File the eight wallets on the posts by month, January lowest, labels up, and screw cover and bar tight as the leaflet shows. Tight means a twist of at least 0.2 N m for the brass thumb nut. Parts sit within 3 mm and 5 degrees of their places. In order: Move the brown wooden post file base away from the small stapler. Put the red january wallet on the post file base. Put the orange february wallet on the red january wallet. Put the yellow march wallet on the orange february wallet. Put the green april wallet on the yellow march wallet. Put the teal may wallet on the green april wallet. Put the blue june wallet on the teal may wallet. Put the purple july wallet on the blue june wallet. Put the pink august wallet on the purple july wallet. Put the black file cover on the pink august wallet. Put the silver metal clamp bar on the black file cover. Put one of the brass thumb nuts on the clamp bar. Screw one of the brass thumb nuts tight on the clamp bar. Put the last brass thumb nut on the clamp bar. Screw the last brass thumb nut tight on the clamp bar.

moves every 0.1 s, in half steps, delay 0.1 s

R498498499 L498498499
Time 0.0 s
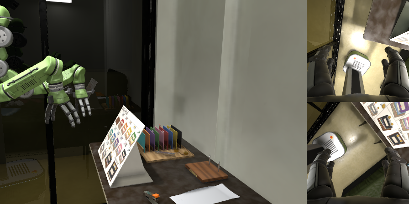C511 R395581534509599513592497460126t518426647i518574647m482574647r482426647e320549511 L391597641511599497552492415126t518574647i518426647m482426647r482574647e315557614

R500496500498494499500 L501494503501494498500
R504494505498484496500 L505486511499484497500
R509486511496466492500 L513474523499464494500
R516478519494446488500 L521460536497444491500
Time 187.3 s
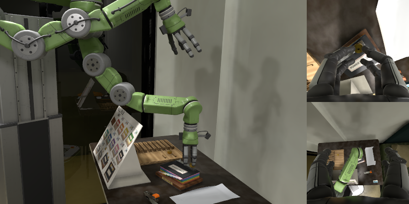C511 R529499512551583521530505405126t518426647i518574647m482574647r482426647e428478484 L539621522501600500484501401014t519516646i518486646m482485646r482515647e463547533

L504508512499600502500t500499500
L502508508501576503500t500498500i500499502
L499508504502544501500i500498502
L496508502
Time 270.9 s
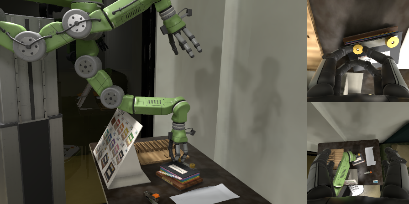C511 R530499512551583521530505405126t518426647i518574647m482574647r482426647e428478484 L527624535499600500537500407019t519517646i518482646m482495642r482505641e450552539

Li502538478
L497494501501502498500i502538478
L497494501501506498500i502538478
L497494501501508498500i503538478
Li503538478
L497494501i503538478
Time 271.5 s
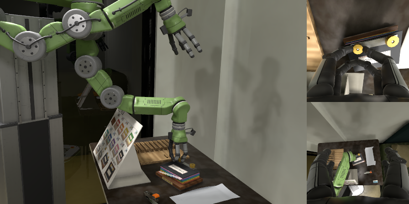C511 R530499512551583521530505405126t518426647i518574647m482574647r482426647e428478484 L527624535499600500535500406019t519517646i518482646m482495642r482505641e450552539

Li503538478
Li503538478
Li503538478
Li503538478
Li503538478
L497494501500506500500i503538478
L497494501500508500500i503538478
Li503538478
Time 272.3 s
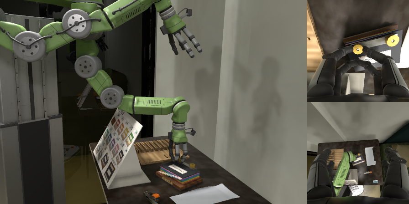C511 R530499512551583521530505405126t518426647i518574647m482574647r482426647e428478484 L527624535499600500533500406019t519517646i518482646m482495642r482505641e450552539

Li503538478
Li503538478
Li503538478
Li503538478
Li503538478
Li503538478
L497494501501504498500i503538478
L497494501501506498500i503538478
Li503538478
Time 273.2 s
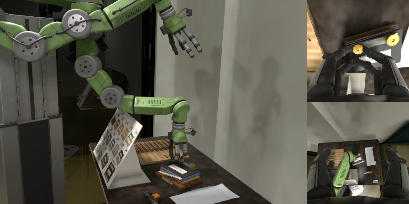C511 R530499512551583521530505405126t518426647i518574647m482574647r482426647e428478484 L527624535499600500531501405019t519517646i518482646m482495642r482505641e450552539

L497494501498504499500i503538478
Li504538478
Li504538478
Li504538478
